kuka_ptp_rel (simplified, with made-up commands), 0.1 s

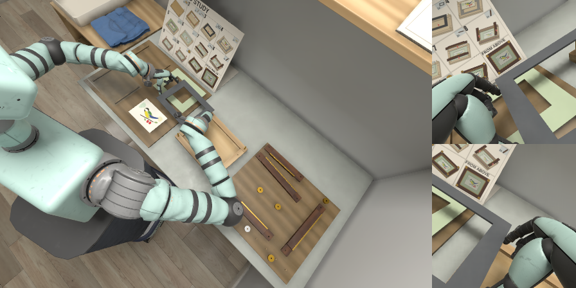R joints 23 59 -31 133 52 -91 111, 434 -220 83, 11 29 -95, 95 -31 1, 52, tips 13 -7 103, 13 79 106, 6 36 62. L joints 62 37 -63 103 59 -71 89, 499 -10 82, -8 -29 -95, -96 29 0, 60, tips 10 9 102, 12 -90 103, 5 -36 63. Torso joints 249. Base. Camera 82 -412 871, 35 10 -93, 49 -87 8

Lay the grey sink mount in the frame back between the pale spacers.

R: PTP_REL {A1 -3.47, A2 3.26, A3 2.41, A4 0.94, A5 -0.37, A6 3.61, A7 -1.12}
R: GRIP(47.9)
L: PTP_REL {A1 0.43, A2 -2.46, A3 -0.45, A4 -0.46, A5 -0.73, A6 -1.55, A7 1.84}
L: GRIP(57.6)
